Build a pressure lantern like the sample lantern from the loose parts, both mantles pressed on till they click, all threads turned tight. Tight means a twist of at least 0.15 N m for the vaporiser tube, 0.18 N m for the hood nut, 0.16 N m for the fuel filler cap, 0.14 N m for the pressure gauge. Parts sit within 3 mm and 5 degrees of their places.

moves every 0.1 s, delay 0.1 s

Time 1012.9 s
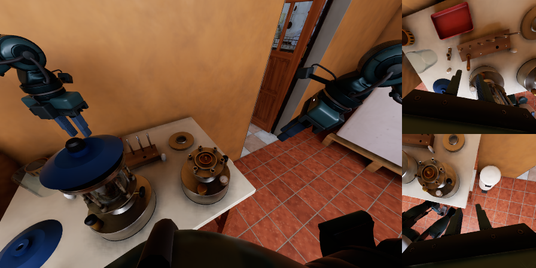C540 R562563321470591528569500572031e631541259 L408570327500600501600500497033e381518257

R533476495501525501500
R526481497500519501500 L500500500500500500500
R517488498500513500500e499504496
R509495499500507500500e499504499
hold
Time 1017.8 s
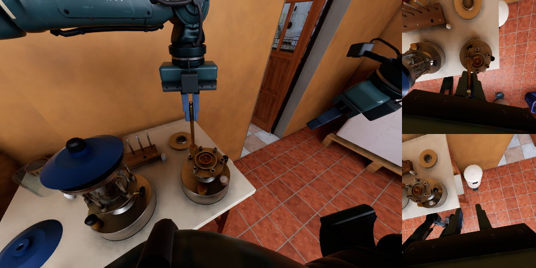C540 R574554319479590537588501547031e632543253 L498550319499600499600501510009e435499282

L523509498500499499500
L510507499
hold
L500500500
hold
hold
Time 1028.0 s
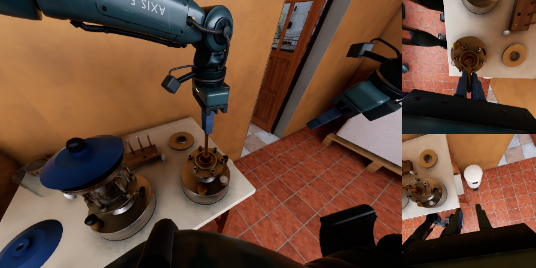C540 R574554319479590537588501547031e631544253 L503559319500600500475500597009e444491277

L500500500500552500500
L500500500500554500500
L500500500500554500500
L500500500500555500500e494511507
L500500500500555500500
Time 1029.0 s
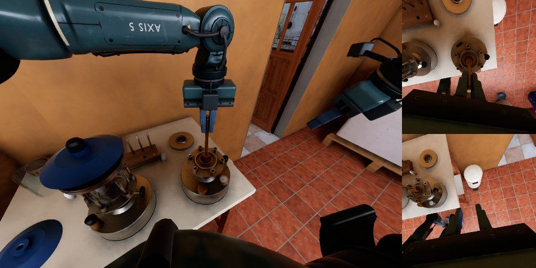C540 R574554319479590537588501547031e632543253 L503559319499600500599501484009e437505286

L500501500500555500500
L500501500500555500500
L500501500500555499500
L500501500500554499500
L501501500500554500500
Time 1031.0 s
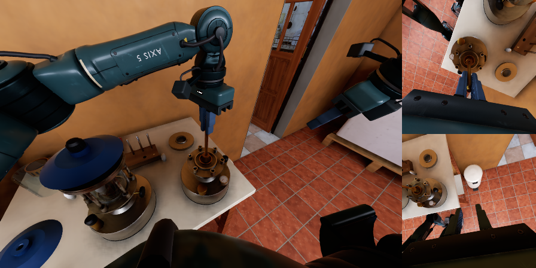C540 R574554319479590537588501547031e631543253 L503559319500600500446500584009e436524293

hold
hold
L500501499499500500514
hold
hold
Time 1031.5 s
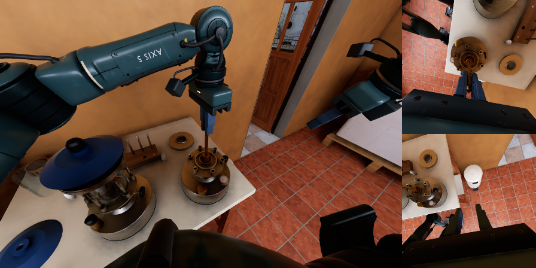C540 R574554319479590537588501547031e632543253 L503559319499600500451500587019e437524293

hold
L500500500500487499500
L500500500500466500500
L500500500500451500500
L500500500500446500500
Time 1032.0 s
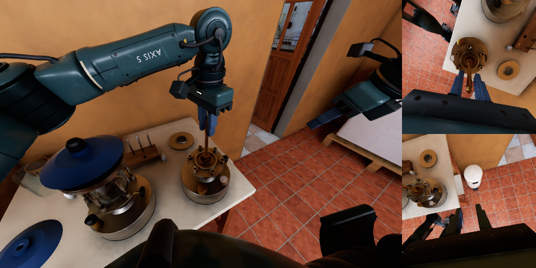C540 R574554319479590537588501547031e632543253 L503559319500600500425500566023e436523293

L500499501500446500500
L500499500500445500500e500489497
L500500500500445500500
L500500500500446500500
L500500500499446500500
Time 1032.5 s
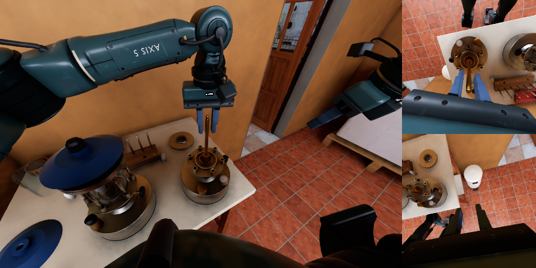C540 R574554319479590537588501547031e631543254 L503559319500600501404500472023e435518291

L500500500499445500500
L500500500500445500500
L500500500500445500500
L500500500500445500500
L500500501500446500500e501488496
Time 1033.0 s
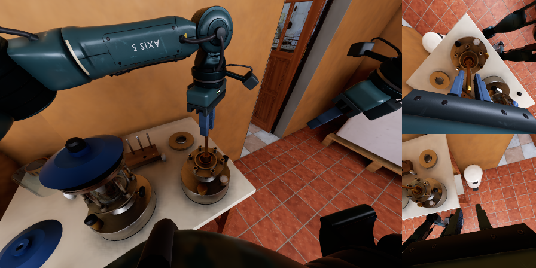C540 R574554319479590537588501547031e632543254 L503559319500600500473500404023e436514290

L500500500499446500500
L500499500500446500500
L500500500500445500500
L500500500500445500500
L500500500500445500500
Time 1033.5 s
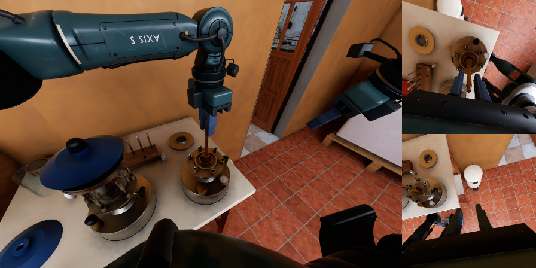C540 R574554319479590537588501547031e632544253 L503559319500600500567500426023e436509288

L500500500500446500500e504486493
L500500500499446500500
L500499500499446500500
L500500500500445500500
L500500500500445500500
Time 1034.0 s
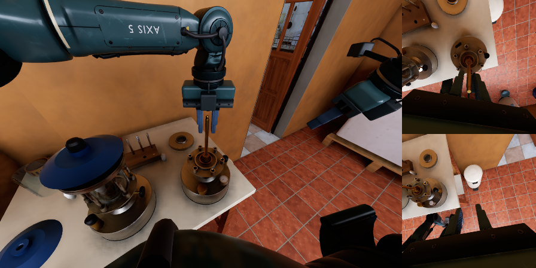C540 R574554319479590537588501547031e632543253 L503559319500600500598500518023e438502284

L500500500500446500500
L500500500500445500500
L500500500500445500500
L500499500499446500500e509485489
L500499500499446500500
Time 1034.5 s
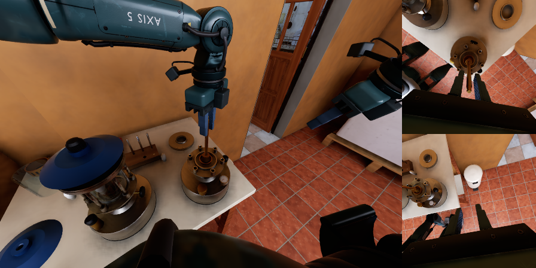C540 R574554319479590537588501547031e632543253 L503559319500600500537500593023e441495279

L500500500500445500500
L500500500500457500500
L500500500500479500500
hold
hold
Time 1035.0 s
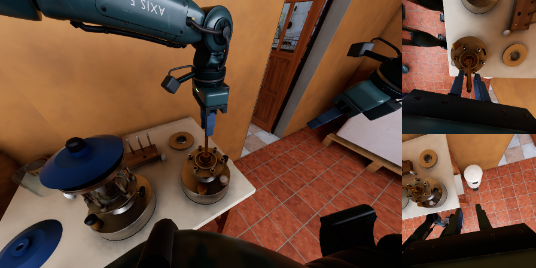C540 R574554319479590537588501547031e631543254 L503559319500600500469500595023e444490276

L500500500500501500477
hold
hold
hold
hold
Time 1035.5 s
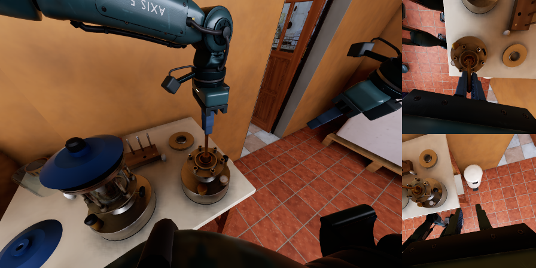C540 R574554319479590537588501547031e632543253 L503559319500600500469500595009e444491276

hold
L500500500500503500500
L500500500500522500500
L500500500500543500500
L500500500500553500500
L500500500500554500500
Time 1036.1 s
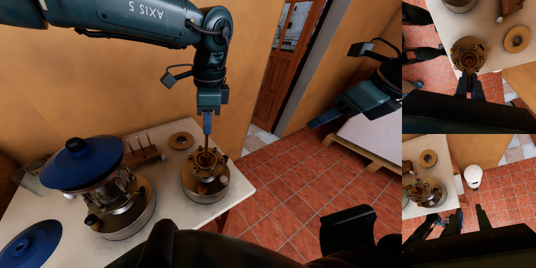C540 R574554319479590537588501547031e632543253 L504559319500600500521500598009e442494279

L500500500500554500500
L500500500500554500500
L500500500500555500500
L500500500500555500500
L500500500500555500500
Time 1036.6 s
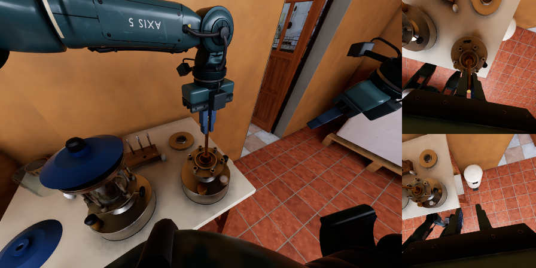C540 R574554319479590537588501547031e632543253 L503559319500600500594501534009e438502284

L500500500500554500500
L500500500500554499500
L500500500500555499500
L500500500500555500500
L500501500500555500500
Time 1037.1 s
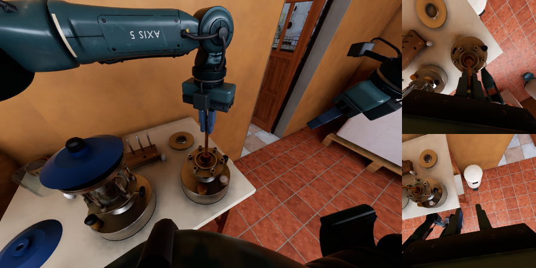C540 R574554319479590537588501547031e632543253 L503559319499600500579501438009e436509287

L500501500500555499500e498508504
L500501500500555499500
L501501500500554499500
L501501500500554499500
L501501500500555499500
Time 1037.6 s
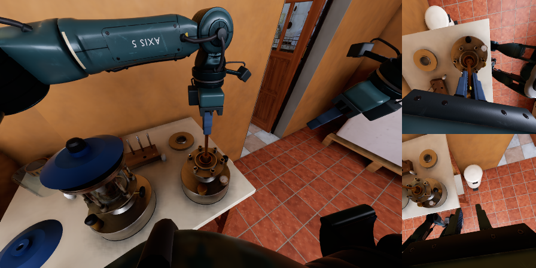C540 R574554319479590537588501547031e632543253 L503559319499600500490500400009e436514290

L501501499500555499500
L501501499500555499500
L501501499500555499500
L501501499500555499500
L500501499500555499500
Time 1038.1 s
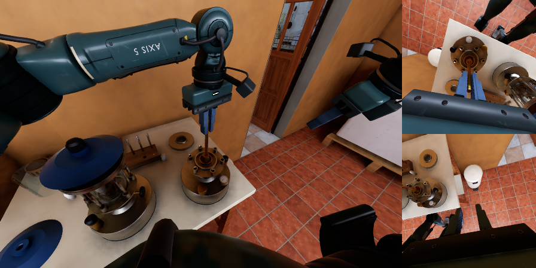C540 R574554319479590537588501547031e632543253 L503559319500600501410500456009e436519291

L500501499500554499500
L500501499500555499500
L500501499500555499500
L500501499500554499500
L500501499500554499500
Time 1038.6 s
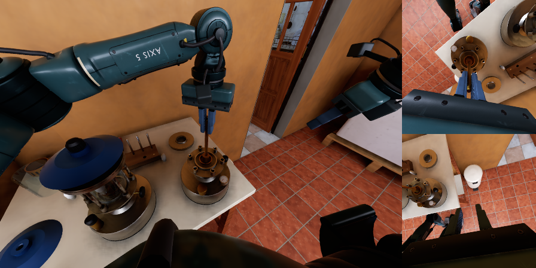C540 R574554319479590537588501547031e631543253 L503559319500600501415500553009e436523293

L500501499500551499500
L500501499500532499500
L500501499499512499500
hold
hold
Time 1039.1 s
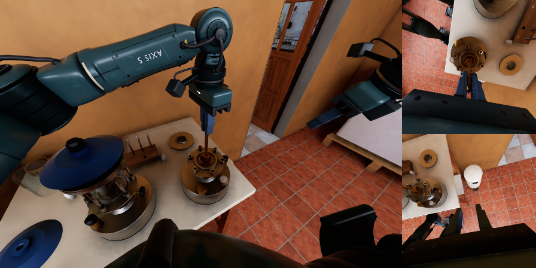C540 R574554319479590537588501547031e631543253 L503559320500600500450500587009e436524293

L500501499499500500514
hold
hold
L500500500500499499500
L500500500500496499500
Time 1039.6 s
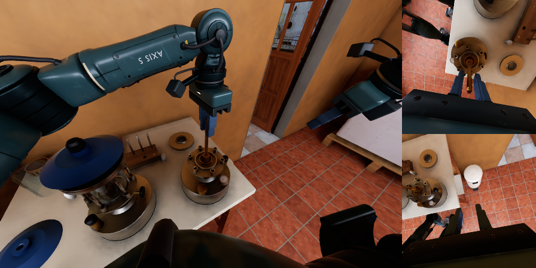C540 R574554319479590537588501547031e632543253 L503560319500600500450500587023e436525293

L500500500500477500500
L500500500500457500500
L500499500500448500500
L500500500500446500500e498490497
L500500501499445501500
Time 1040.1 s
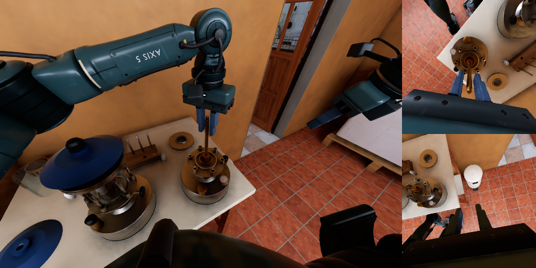C540 R574554319479590537588501547031e632543253 L503560319500600501405500532023e436522292

L500500500499445500500
L500500500500445500500
L500500500500445500500
L500500500500445500500
L500500500500445500500
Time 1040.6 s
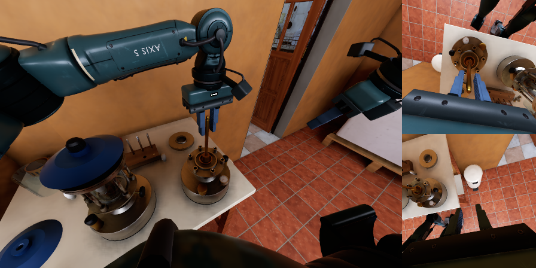C540 R574554319479590537588501547031e631543253 L503560319500600500423500436023e435518291

L500499500500446500500
L500500500499446500500
L500500500499446500500
L500500500500445500500e500487495
L500500500500445501500
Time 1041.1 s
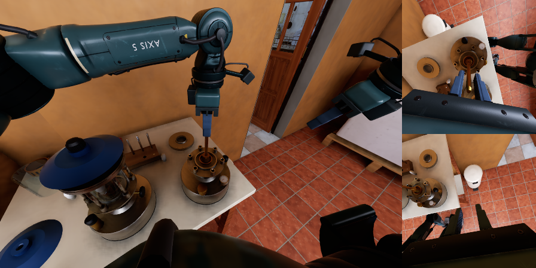C540 R574554319479590537588501547031e632543253 L503560319500600500513500401023e436513289

L500499500500445500500
L500500500500445500500
L500500500500446500500
L500500500500446500500
L500500500500445500500
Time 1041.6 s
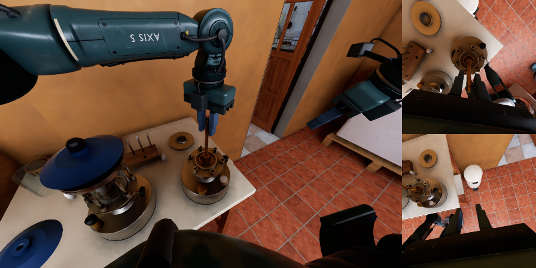C540 R574554319479590537588501547031e632543253 L503560319500600500591500458023e436507287

L500500500499445500500
L500500500500445500500e505486493
L500499500500446500500
L500499500500446500500
L500500501500446500500
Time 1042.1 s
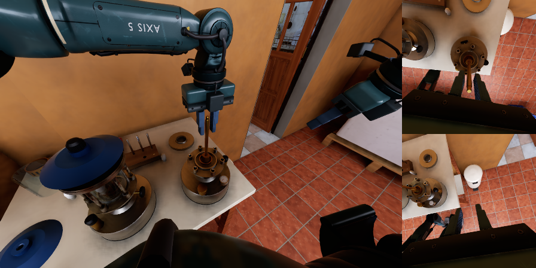C540 R574554319479590537588501547031e632543253 L503560319500600500583500555023e438501283

L500500501500446500500
L500500500500446500500
L500500500499445500500e509485489
L500500500499445500500
L500499500500449500500
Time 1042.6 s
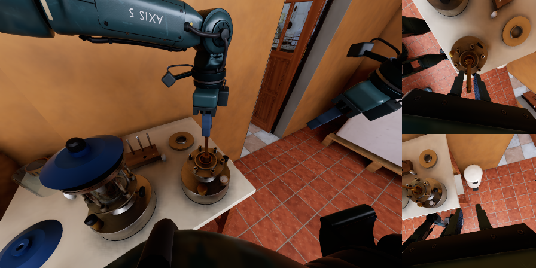C540 R574554319479590537588501547031e632543253 L503560319500600499497501600023e443493278

L500500500500468500500
hold
hold
hold
L500500500500500500477
hold
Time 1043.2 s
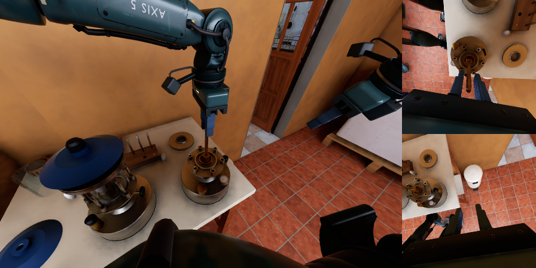C540 R574554319479590537588501547031e632543253 L503560319500600500469500595023e444491277

hold
hold
hold
hold
L500500500500504500500
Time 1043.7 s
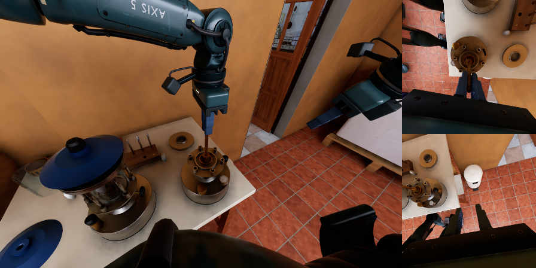C540 R574554319479590537588501547031e632543253 L503560319500600500469500595009e444491277

L500500500500522500500
L500500500500543500500
L500500500500553500500
L500500500500554500500
L500500500500554500500
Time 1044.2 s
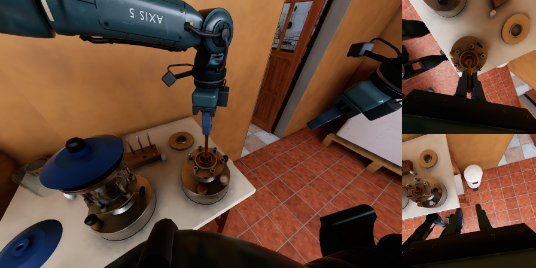C540 R574554319479590537588501547031e632543253 L503560319500600500540500592009e441497281

L500500500500554500500
L500500500500555500500
L500500500500555500500
L500500500500554500500
L500500500500554500500
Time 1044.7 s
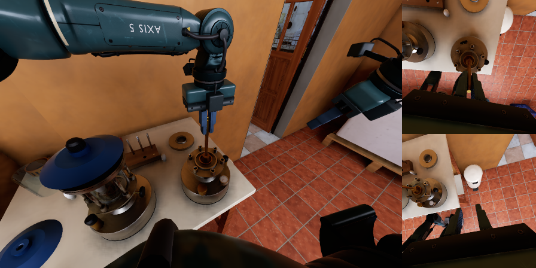C540 R574554319479590537588501547031e632543253 L503560319499600500597501524009e438503284

L500500500500555500500
L500500500500554500500
L500500500500554500500
L500500500500555499500
L500500500500555499500
